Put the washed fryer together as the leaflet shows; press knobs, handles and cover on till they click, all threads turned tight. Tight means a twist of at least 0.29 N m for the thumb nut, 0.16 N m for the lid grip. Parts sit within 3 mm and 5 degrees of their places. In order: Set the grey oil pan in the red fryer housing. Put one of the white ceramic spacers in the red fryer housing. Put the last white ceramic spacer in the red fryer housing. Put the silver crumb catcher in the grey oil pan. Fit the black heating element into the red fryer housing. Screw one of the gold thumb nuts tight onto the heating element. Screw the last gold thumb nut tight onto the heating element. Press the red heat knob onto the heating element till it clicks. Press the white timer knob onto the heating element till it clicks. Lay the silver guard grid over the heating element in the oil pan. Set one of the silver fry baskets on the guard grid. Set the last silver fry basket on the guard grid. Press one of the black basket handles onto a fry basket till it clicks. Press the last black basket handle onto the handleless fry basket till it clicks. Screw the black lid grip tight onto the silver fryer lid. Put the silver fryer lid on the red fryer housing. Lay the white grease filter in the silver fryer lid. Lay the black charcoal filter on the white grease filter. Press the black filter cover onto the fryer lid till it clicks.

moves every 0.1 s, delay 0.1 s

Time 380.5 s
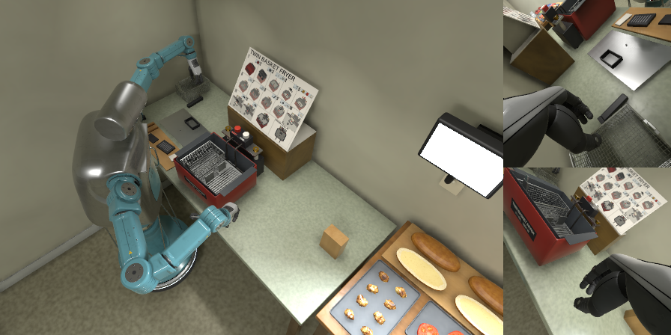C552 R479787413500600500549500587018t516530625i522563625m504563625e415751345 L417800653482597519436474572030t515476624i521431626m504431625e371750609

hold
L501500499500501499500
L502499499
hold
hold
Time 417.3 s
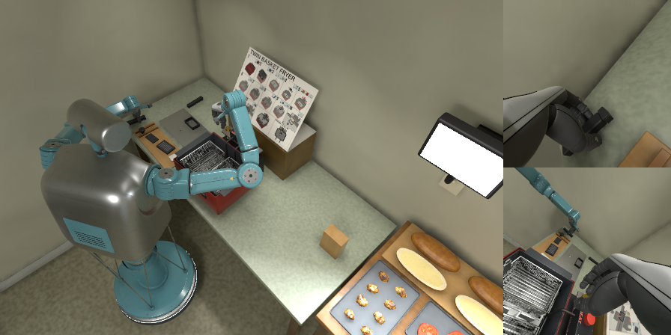C552 R468749510500600500444500583018t516530625i522563625m504563625e499748441 L338828603500600500551500414028t515475625i521432625m504432625e296776531

Lt500495500i500505500m500505500
Lt500496500i500505500m500503500
Lt501492497i500505498m500503499
Lt503473489i499517493m501508496
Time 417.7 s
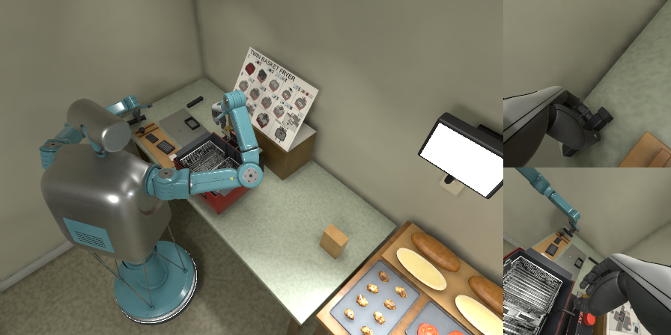C552 R468749510500600500444500583018t516530625i522563625m504563625e499748441 L338828603500600500551500414018t515471625i521437626m504437626e296776532

Lt505458478i499526487m501513493
L500499500t505460479m501514493
L500498500t505459477i499528487m500515493
L500493500t505460478i500527487
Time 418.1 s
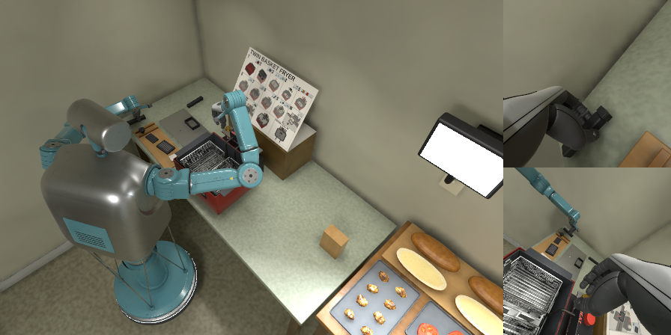C552 R468749510500600500444500583018t516530625i522563625m504563625e499748441 L338828603500600500551500414014t515467623i519438625m505438624e296776531

L500488500t505463480i500526488m500514494
L500482500t504466483i498523490m501513494
L500477500t503470486i498520492m501511495
L500479500t503473489i499518493m500510496
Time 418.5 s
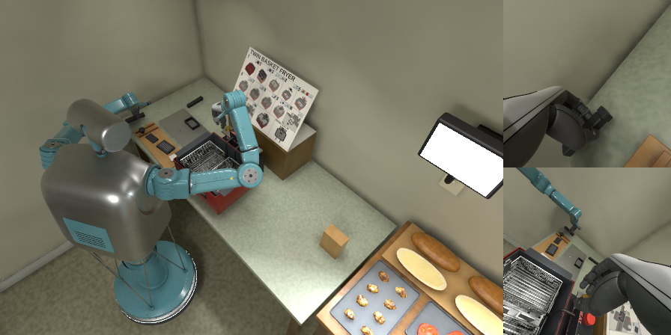C552 R468749510500600500444500583018t516530625i522563625m504563625e499748441 L338822603500600500551500414014t515467623i521438625m504437625e296775532

Lt502476490i499517494m500509496
L500498500t502477491i499516494
Lt502478492i500515495m501508497
Lt502477491i499516494
